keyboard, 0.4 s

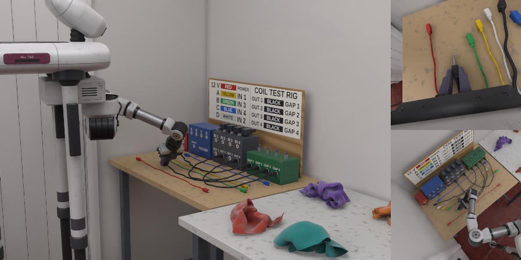R -142 597 2294, -32 77 56, 87 1 49, 15. Base. Camera 617, 0 19 98, 100 0 0

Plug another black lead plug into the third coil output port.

> d22 r50 s6 e10 x15
